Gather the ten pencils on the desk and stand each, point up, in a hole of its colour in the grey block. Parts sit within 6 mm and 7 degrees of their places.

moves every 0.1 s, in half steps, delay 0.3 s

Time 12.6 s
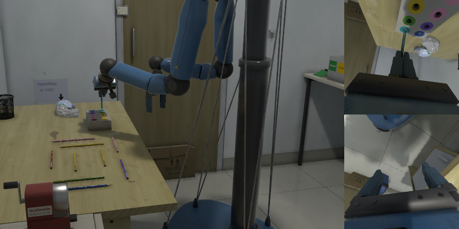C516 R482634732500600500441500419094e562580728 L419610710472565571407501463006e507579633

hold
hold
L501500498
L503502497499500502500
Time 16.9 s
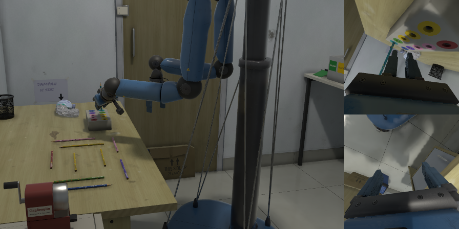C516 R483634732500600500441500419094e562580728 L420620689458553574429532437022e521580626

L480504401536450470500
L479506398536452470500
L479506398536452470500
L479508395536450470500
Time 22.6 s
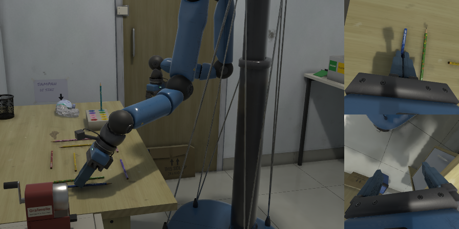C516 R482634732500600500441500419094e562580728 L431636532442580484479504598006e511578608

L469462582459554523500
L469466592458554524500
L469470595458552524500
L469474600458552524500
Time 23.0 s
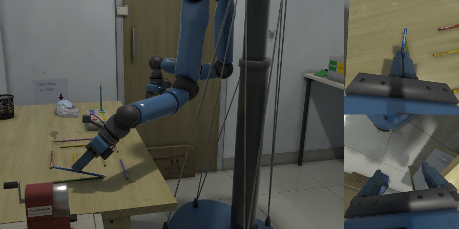C516 R483634732500600500441500419094e562580728 L426627545426566487512532594006e517580618

L470476606459554526500
L470476609458554527500
L470478611457552526500
L475482615457552526500
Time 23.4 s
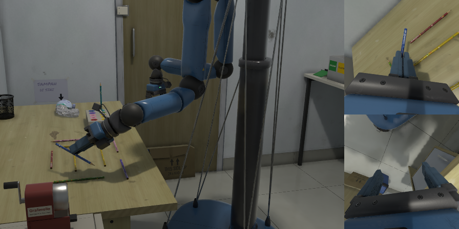C516 R483634732500600500441500419094e562580728 L419621567413549501537563568006e523580626

L476482617458552527500
L479482619457550529500
L482484619457550529500
L485484622457550529500
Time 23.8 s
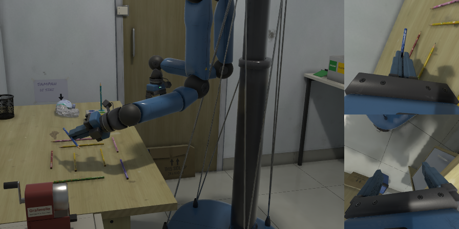C516 R483634732500600500441500419094e562580728 L413616592409535522541587527006e527580629

L487486623456550530500
L491486624456550530500
L494486624457548532500
L497488624457548532500
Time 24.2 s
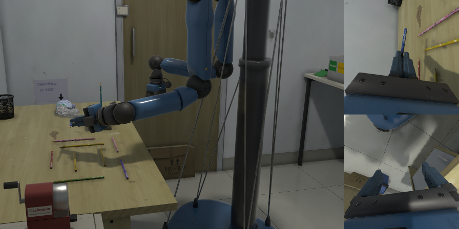C516 R483634732500600500441500419094e562580728 L409612619415527545522596483006e528580628

L498492625457548532500
L499492623456548533500
L501494622456548533500
L502494618456546533500
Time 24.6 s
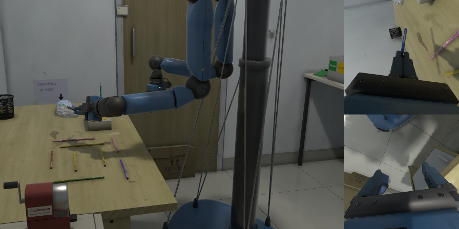C516 R483634732500600500441500419094e562580728 L408609646429527565487586450006e525580626

L502496618456546533500
L503498616456546536500
L501502612456546536500
L501504606456546533500
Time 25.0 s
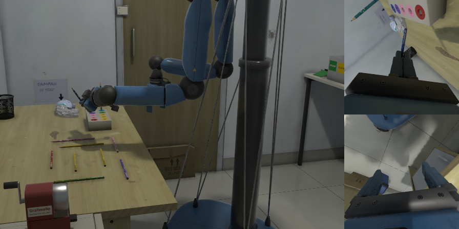C516 R483634732500600500441500419094e562580728 L408608673446535576448557437006e518580626

L501504593461542530500
L500506577468534525500
L500506552476524519500
L501504533484516513500
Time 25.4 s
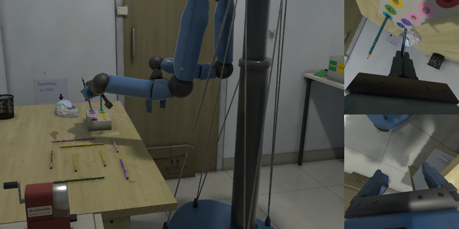C516 R483634732500600500441500419094e562580728 L408608697462549579417519448006e506579631

L501502514492508506500
hold
hold
L500500500500500500500
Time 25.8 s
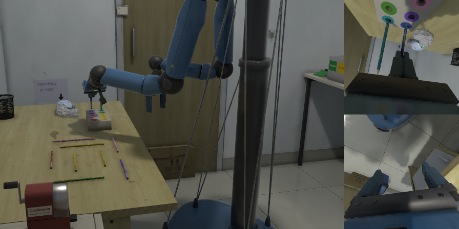C516 R483634732500600500441500419094e562580728 L408610708469557576408500461006e501577634

hold
L500502500
L501506498
L501512498502502501500
L503516500
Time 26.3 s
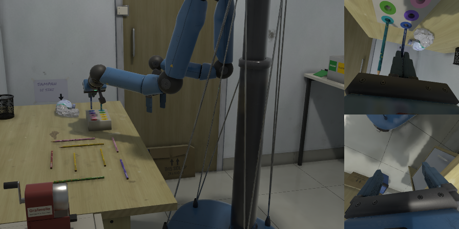C516 R483634732500600500441500419094e562580728 L408610708469557576408500462006e501577634

L500520500500500500500
L500526500
L500530500
L500530500
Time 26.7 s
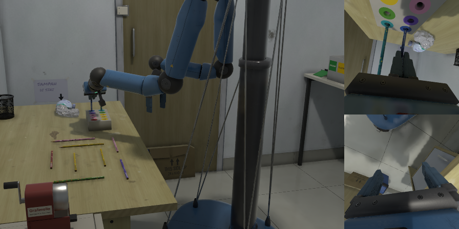C516 R483634732500600500441500419094e562580728 L408614707469557576407500463006e501577634

L500524500
L501518498
L500510500
L500504500
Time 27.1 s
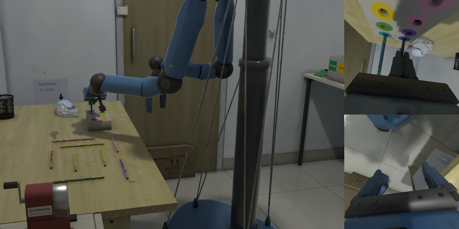C516 R483634732500600500441500419094e562580728 L408620708469557576407500462006e500577634

hold
hold
L500500500500500500516
hold
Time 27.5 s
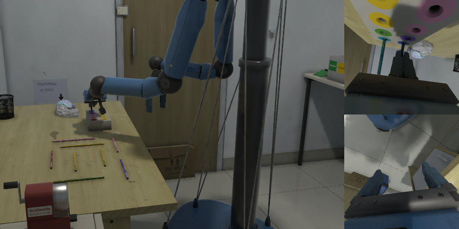C516 R483634732500600500441500419094e562580728 L408621708469557576407500462006e500577634

hold
hold
hold
hold
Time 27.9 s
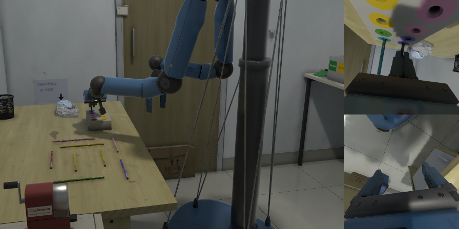C516 R483634732500600500441500419094e562580728 L408622708469557576407500462016e500577634

L503498497
L507494485
L513492466496500499500
L524496439485502495500
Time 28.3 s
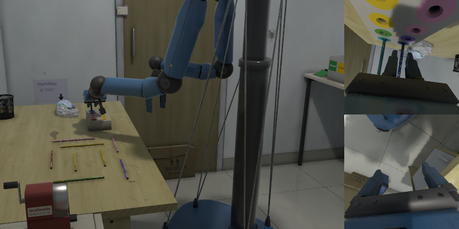C516 R483634732500600500441500419094e562580728 L408621707469557576407500462022e500577634

L533502415475502492508
L540508395467502490500
L545512380462504489500
L547516374459502489500
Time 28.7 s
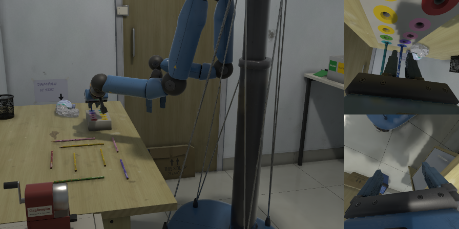C516 R482634732500600500441500419094e562580728 L413621695471565570407499463022e506579631

L546518373458502488500
L547518372458502488500
L547518372459502486500
L548516370459502486500
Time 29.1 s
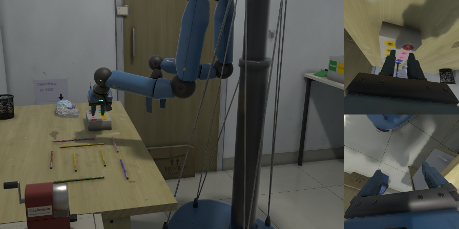C516 R483634732500600500441500419094e562580728 L423624668479585548406496466030e514580627

L548516370458502488500
L550516371456502486500
L550514371456500486500
L550512369458500485500
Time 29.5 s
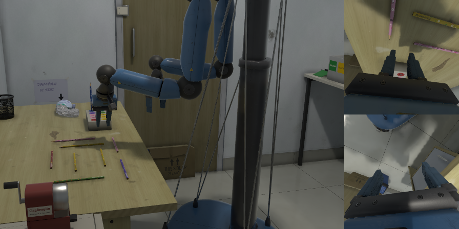C516 R483634732500600500441500419094e562580728 L434627639488597520405495468030e520580626

L550510369458502485500
L548510370456502486500
L551508370455502485500
L551506370456502483500
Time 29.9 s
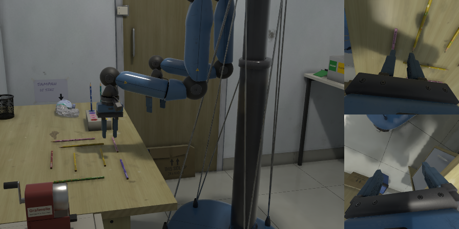C516 R483634732500600500441500419094e562580728 L445630611499599490405496470030e525580626

L548506373456502483500
L545504386458502485500
L538502404462502486500
L527500428469502490500
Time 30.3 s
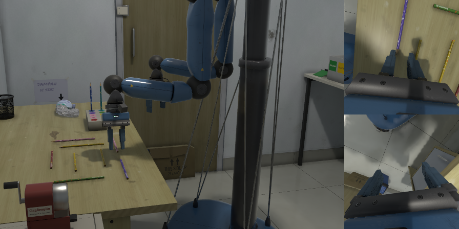C516 R483634732500600500441500419094e562580728 L457632583510591459404498472030e528580627

L516498453477502493500
L507498477
L502500491496500499500
L501500498498500499500
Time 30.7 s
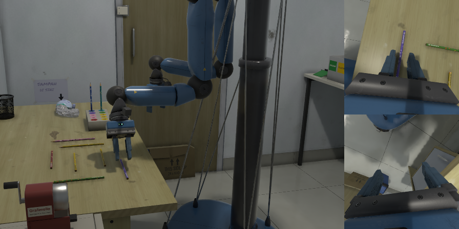C516 R483634732500600500441500419094e562580728 L463632567517578440404500473030e529580628

L499500502
L499502502
L500512500
L500520500
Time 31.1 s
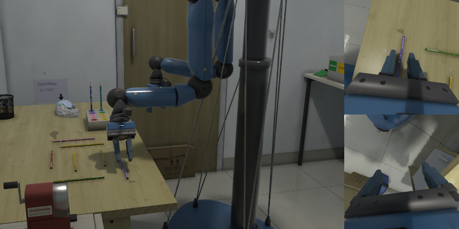C516 R483634732500600500441500419094e562580728 L463632566517577438404500473030e529580628

L499524502
L499526502
L500520500
L498510499500500500470
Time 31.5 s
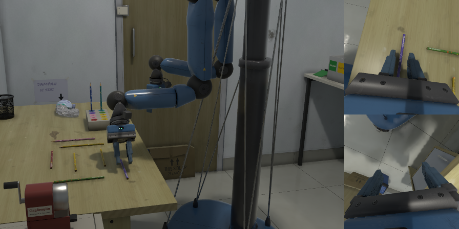C516 R483634732500600500441500419094e562580728 L463636566517577438404500473030e528580628

L500504500
L500502500
L502502501
hold
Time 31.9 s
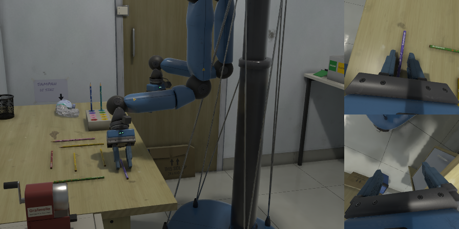C516 R483634732500600500441500419094e562580728 L463639566517577438404500473030e528580627

hold
hold
hold
hold
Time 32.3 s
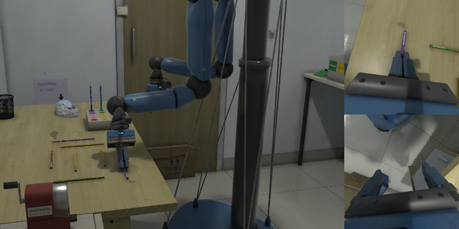C516 R483634732500600500441500419094e562580728 L463639566517577438404500473007e528580627

L496486505503500503500
L493472515509500505500
L480464541519500511500
L468460570530500518500
L456464594536502520500
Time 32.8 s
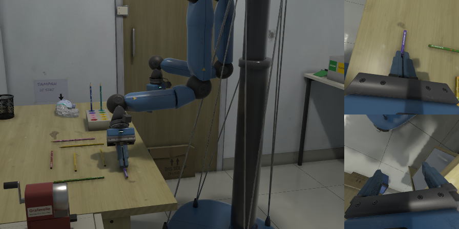C516 R482634732500600500441500419094e562580728 L462636567516579441404499473006e528580628

L449470612539502523500
L444474621540500521500
L444478623540502521500
L444480623538502520500
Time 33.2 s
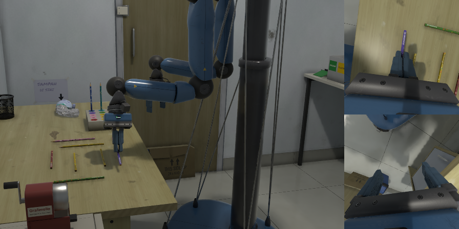C516 R483634732500600500441500419094e562580728 L453628587502592462404491473006e530580627

L444478623538502520500
L447478626538502517500
L447476626538500517500
L447472626539500515500
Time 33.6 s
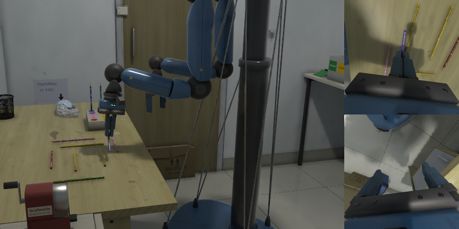C516 R483634732500600500441500419094e562580728 L441623614487599489406484470006e527580626

L450470626541502514500
L448466624542502512500
L450464623542502510500
L451462624542502510500
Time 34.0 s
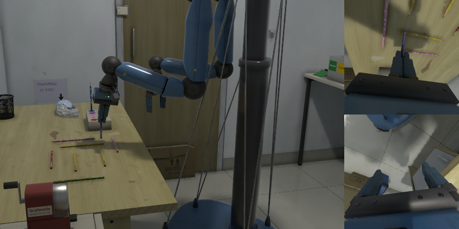C516 R483634732500600500441500419094e562580728 L430617641476596517407483466006e521580626

L453464626543502508500
L456472625544500507500
L461482625543500505500
L470496611537502503500
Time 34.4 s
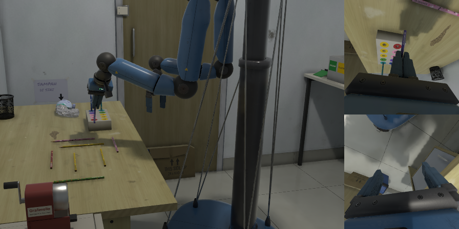C516 R483634732500600500441500419094e562580728 L419610668470584545408487463006e513580628

L477508594530502499500
L484512568521500497500
L489510543513500498500
L496506520507500498500
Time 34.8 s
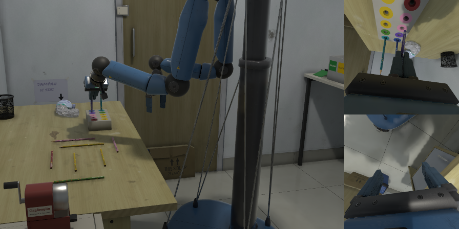C516 R483634732500600500441500419094e562580728 L412609693470568567408496462006e506579631

hold
hold
L500500500
hold
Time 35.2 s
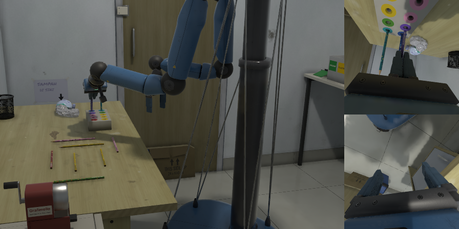C516 R482634732500600500441500419094e562580728 L410610699471564571408500462006e503578632

L500502500
L500506500500502500500
L500512500
L500516500
L500522500
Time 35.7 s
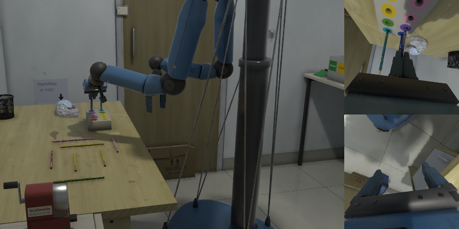C516 R483634732500600500441500419094e562580728 L410611699471564571407500462006e503578632

L500526500
L500528500
L500530500
L500526500
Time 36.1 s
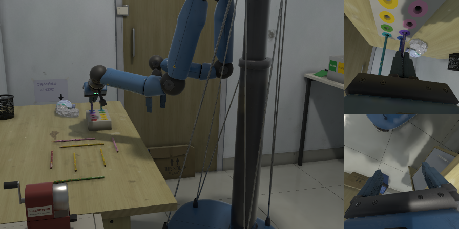C516 R483634732500600500441500419094e562580728 L410615699471564571407500463006e503578632

L501518498
L501510498
hold
L500500500
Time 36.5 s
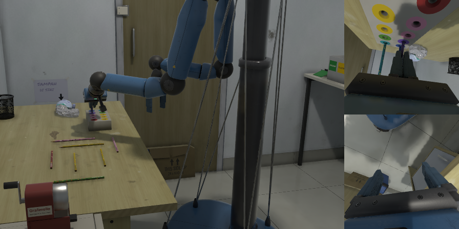C516 R482634732500600500441500419094e562580728 L410621699471564571407500463006e503578632

hold
hold
L500500500500500500516
hold
hold
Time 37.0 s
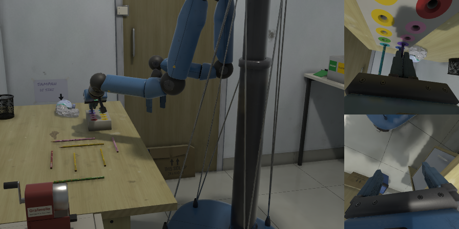C516 R483634732500600500441500419094e562580728 L410622699471564571407500462006e503578632

hold
hold
hold
L504496493
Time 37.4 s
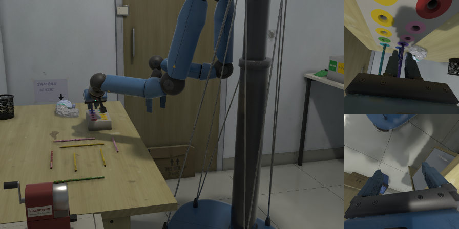C516 R483634732500600500441500419094e562580728 L410622699471564571407500462022e503578632

L510492477
L508496457496492489500
L501502440491478474500
L490510426486468461500
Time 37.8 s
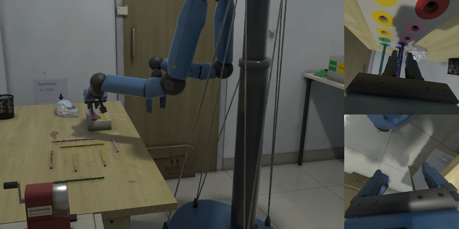C516 R482634732500600500441500419094e562580728 L411621696471564571407500462022e505578631

L477516417481460455500
L468520415478456452508
L467522416478454452500
L471520417478454452500
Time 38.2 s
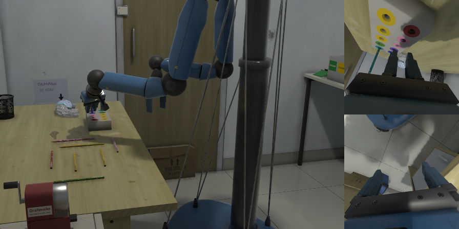C516 R483634732500600500441500419094e562580728 L409623681475578558421518442022e502578630

L480520422475454452500
L489520424474454454500
L496518428472454455500
L502516430473454458500
